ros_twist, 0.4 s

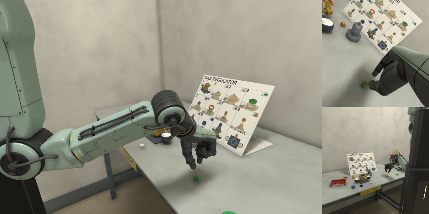R 455 134 873, 4 4 -100, 73 69 6, 4, tips 20 40 148, 21 73 149, 8 53 89, -13 48 79. Base. Camera 365 -385 1235, -3 95 -31, 100 1 -6

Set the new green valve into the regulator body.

twist: {linear: {x: -0.001, y: -0.001, z: -0.070}, angular: {x: 0.00, y: 0.00, z: 0.02}}
gripper: {position: 0.007}
thumb: {thumb_x: 0.001, thumb_y: -0.008, thumb_z: 0.003}
index: {index_x: 0.000, index_y: 0.005, index_z: 0.003}
middle: {middle_x: 0.000, middle_y: 0.000, middle_z: 0.000}
ring: {ring_x: 0.000, ring_y: -0.001, ring_z: 0.003}
cmd_vel: {linear: {x: 0.000, y: 0.000}, angular: {z: 0.000}}
